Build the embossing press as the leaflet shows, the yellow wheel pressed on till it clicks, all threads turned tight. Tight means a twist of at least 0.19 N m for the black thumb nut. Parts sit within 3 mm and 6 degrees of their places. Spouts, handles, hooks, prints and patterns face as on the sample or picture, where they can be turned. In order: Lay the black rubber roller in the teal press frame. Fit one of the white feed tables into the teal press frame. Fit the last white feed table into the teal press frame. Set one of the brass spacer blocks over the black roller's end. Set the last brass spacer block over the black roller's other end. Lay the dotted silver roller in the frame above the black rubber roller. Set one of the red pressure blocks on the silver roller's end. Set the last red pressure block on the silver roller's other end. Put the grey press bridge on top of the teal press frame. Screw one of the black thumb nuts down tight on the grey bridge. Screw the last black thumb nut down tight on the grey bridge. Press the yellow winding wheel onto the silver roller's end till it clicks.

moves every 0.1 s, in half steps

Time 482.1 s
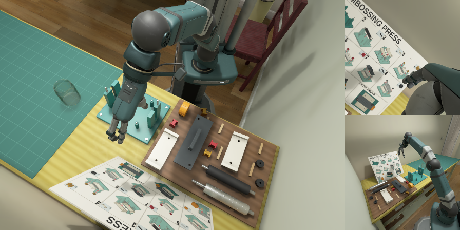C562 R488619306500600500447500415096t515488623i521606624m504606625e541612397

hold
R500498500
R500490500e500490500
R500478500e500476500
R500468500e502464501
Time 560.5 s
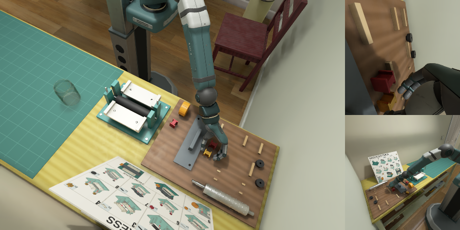C562 R558686305469578445587500451041t522520625i521576626m504575625e523589411

R500512500
R500504500
hold
hold
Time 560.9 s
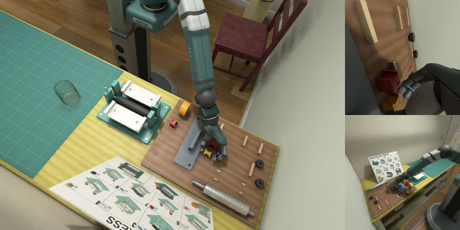C562 R558688305469578445587500451040t522520625i521576626m504575625e523591411

Rt502503500i500495500m500497500
Rt501505500i502497501
Rt500508500i502496500m500498500
Rt499508500i501495500
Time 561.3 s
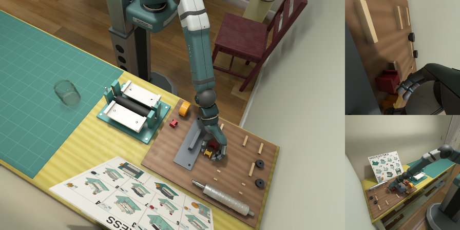C562 R558688305469578445587500451031t523526625i523572626m504573625e523591411

Rt499508500i500495500
Rt499507500i500495500
Rt499508499i500495499
Rt499510498i500494499
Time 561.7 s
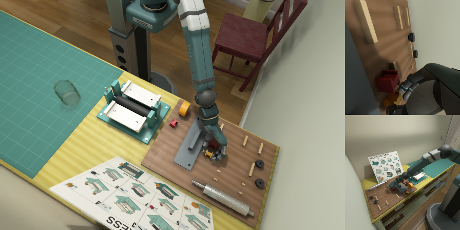C562 R558688305469578445587500451025t521531625i523569626m504573625e523591411

Rt500510498
Rt502509498
Rt502508498
Rt502507498
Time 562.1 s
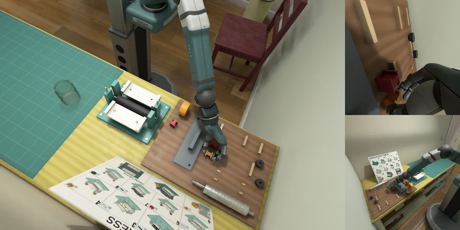C562 R558688305469578445587500451024t522532625i523570627m504573625e523591411

R500498500
R500478500
R500452500
R499422502
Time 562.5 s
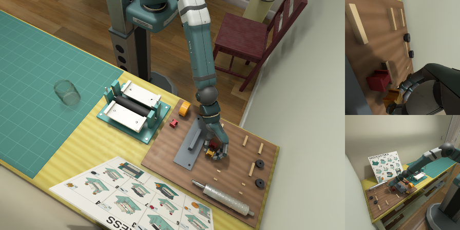C562 R558681305469578445587500451024t523532625i523570627m504573625e523588412

R499402504
R498392506
R498392509
R494396516498500499500
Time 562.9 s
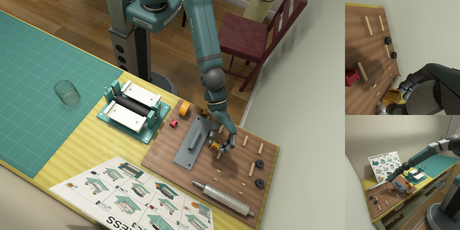C562 R557660307469577445587500451024t523532625i523570627m504573625e520576419

R492408525
R490434531498502496500
R490462531
R492486519
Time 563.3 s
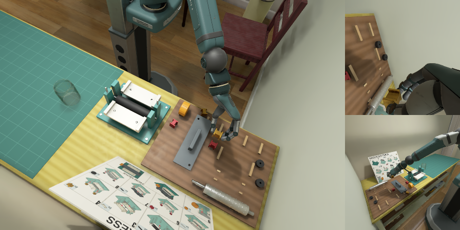C562 R556647313470577444587497450024t523532625i523570627m504573625e517566427

hold
R500500500500500500500
hold
R500500500
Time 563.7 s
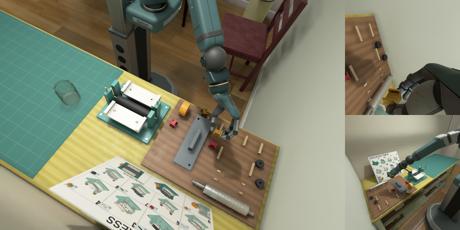C562 R556647313470577444587497450024t523532625i523570627m504573625e517565428

B495500500
B487500500
B477500500
B468500500
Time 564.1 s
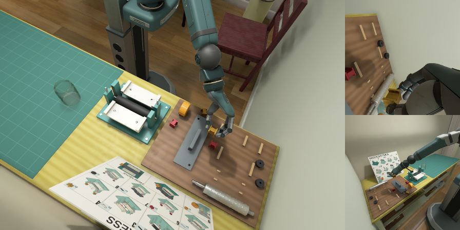C562 R550648316470577444586497450024t523532625i523570627m504573625e513565430

B459500500
R499498502 B452500500
B445500500
B439500500
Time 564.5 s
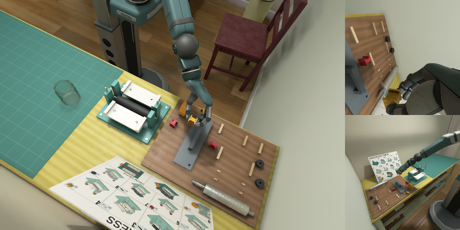C562 R532648326470577444586497450024t523532625i523570627m504573625e496565439

B434500500
B430500500
B428500500
B426500500
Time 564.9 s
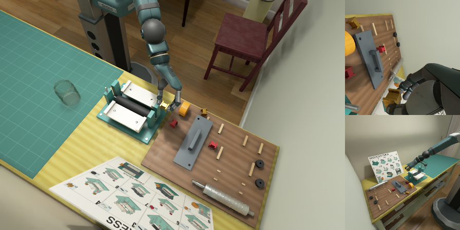C562 R506648339470577444586497450024t523532625i523570627m504573625e471565453

B427500500
B429500500
B432500501
B435500501
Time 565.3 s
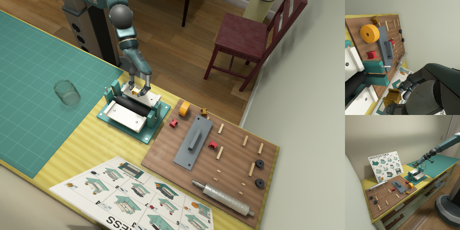C562 R480648353470577444587497450024t523532625i523570627m504573625e445565467

B440500500
B446500500
B454500500
B462500500
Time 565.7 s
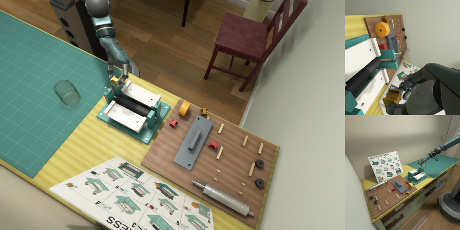C562 R461647364470577444587497450024t523532625i523570627m504573625e425565477

B471500500
B480500500
B489500500
hold
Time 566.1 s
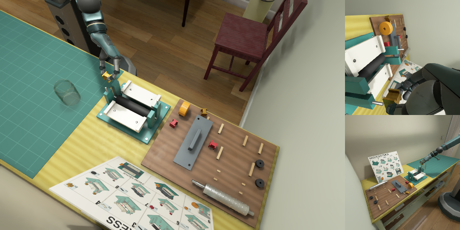C562 R455647367470577444587497450024t523532625i523570627m504573625e417565482

hold
hold
hold
R499502502
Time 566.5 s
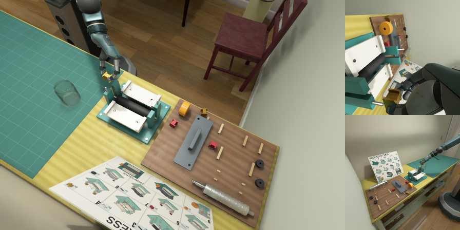C562 R455647367470577444587497450024t523532625i523570627m504573625e417565482

R502522501496498502500
R503542500493494505500
R503550500492494506500
R501542498493494505500
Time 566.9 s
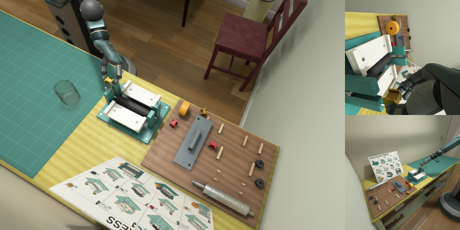C562 R456655367470574440588498453024t523532625i523570627m504573625e418567480

R502524501
R502508501
hold
hold
R500508500496498499500
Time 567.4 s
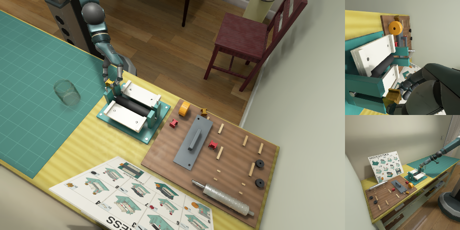C562 R456658367470573439589498454024t523532625i523570627m504573625e418569479

R500516500493498499500
R500524500494498500500
R498528499
R498536499
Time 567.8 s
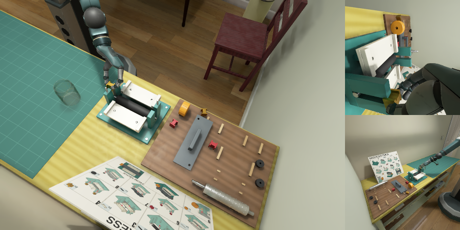C562 R456662367470571436589496455024t523532625i523570627m504573625e419571477

R498544499
R501546498
R500546500
R500544500
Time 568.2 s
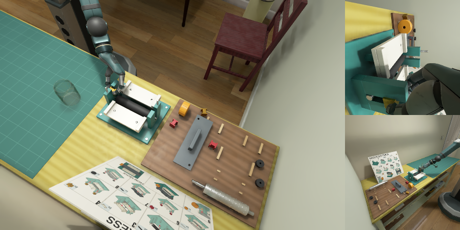C562 R456671366470571436589496455024t523532625i523570627m504573625e420575474

R500538500
R500522500
R500508500
hold
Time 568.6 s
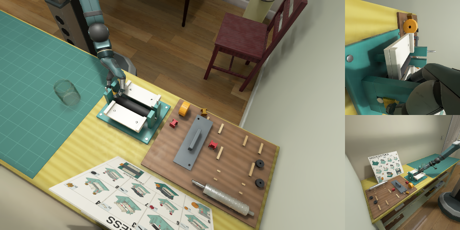C562 R456676366470571436589496455024t523532625i523570627m504573625e421578472

hold
Rt503493500i501500500m500501500
Rt505494500
Rt506494499
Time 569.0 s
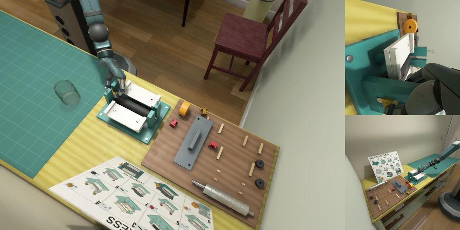C562 R456676366470571436589496455029t525528625i524570627m504573625e421578472

Rt502493500i499500500
Rt497493500
Rt496495500
hold
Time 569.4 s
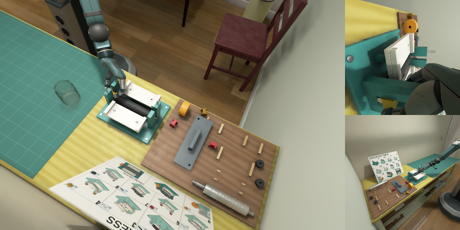C562 R456676366470571436589496455036t526521625i523570627m504573625e421578472

hold
Rt499500500i501500500
Ri502499500
hold
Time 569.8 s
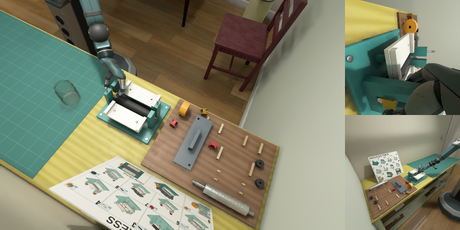C562 R456676366470571436589496455037t524520625i523570627m504573625e421578472

Ri502499500
Ri501499500
R499494502i500499500
R499474502i499499500
